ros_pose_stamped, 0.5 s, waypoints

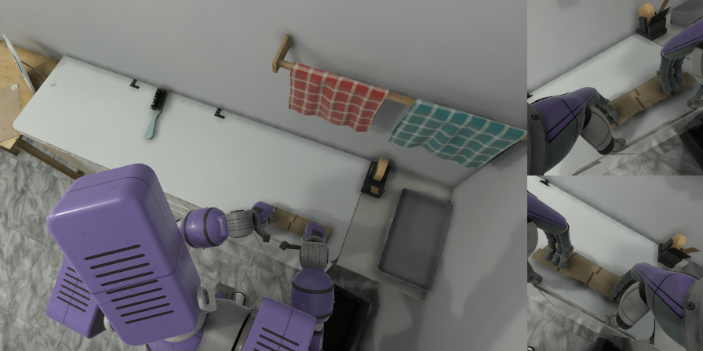R 343 -154 839, -21 14 -97, 98 -1 -21, 33, tips 15 23 124, 21 71 125, 4 71 125, -12 71 122. L 345 -16 840, -21 -13 -97, -98 2 21, 34, tips 15 -22 124, 21 -71 126, 4 -71 125, -13 -71 122. Base. Camera 144 -190 1965, 30 21 -93, 39 -92 -8
right_pose: {position: {x: 0.3432, y: -0.1537, z: 0.8388}, orientation: {x: -0.711, y: -0.692, z: 0.025, w: 0.123}}
right_gripper: {position: 0.0328}
right_thumb: {thumb_x: 0.0147, thumb_y: 0.0229, thumb_z: 0.1244}
right_index: {index_x: 0.0210, index_y: 0.0707, index_z: 0.1252}
right_middle: {middle_x: 0.0041, middle_y: 0.0706, middle_z: 0.1251}
right_ring: {ring_x: -0.0124, ring_y: 0.0714, ring_z: 0.1217}
left_pose: {position: {x: 0.3451, y: -0.0159, z: 0.8397}, orientation: {x: 0.700, y: -0.703, z: -0.027, w: 0.123}}
left_gripper: {position: 0.0337}
left_thumb: {thumb_x: 0.0151, thumb_y: -0.0221, thumb_z: 0.1241}
left_index: {index_x: 0.0213, index_y: -0.0705, index_z: 0.1256}
left_middle: {middle_x: 0.0041, middle_y: -0.0710, middle_z: 0.1252}
left_ring: {ring_x: -0.0126, ring_y: -0.0715, ring_z: 0.1216}
base: {forward: 0.0000, left: 0.0000, turn_left: 0.000}

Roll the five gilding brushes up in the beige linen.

right_pose: {position: {x: 0.3483, y: -0.1539, z: 0.8282}, orientation: {x: -0.712, y: -0.693, z: 0.013, w: 0.111}}
right_gripper: {position: 0.0332}
right_thumb: {thumb_x: 0.0151, thumb_y: 0.0223, thumb_z: 0.1249}
right_index: {index_x: 0.0210, index_y: 0.0710, index_z: 0.1256}
right_ring: {ring_x: -0.0124, ring_y: 0.0712, ring_z: 0.1216}
left_pose: {position: {x: 0.3499, y: -0.0153, z: 0.8290}, orientation: {x: 0.702, y: -0.704, z: -0.015, w: 0.109}}
left_gripper: {position: 0.0339}
